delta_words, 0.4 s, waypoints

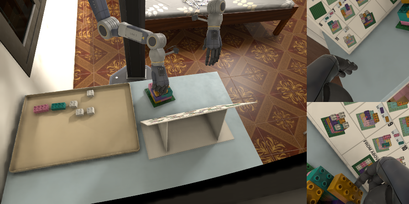R 51 742 552, -20 98 -8, 41 1 -91, 14, tips 17 27 124, 17 67 125, 6 45 62, -10 43 56, -22 42 51. L 311 704 768, 0 100 0, -3 0 100, 96, tips 15 12 123, 21 -106 124, 4 -106 125, -12 -107 122, -28 -104 102. Base. Camera 836, 3 84 55, 100 -4 0

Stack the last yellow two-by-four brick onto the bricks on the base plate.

R down 15 tipaway 0 close 14t503531488i503469486m500500500r500500500l501499501 L right 0 tipaway 0t500500500i500500500m500500500r500500500 B500500500
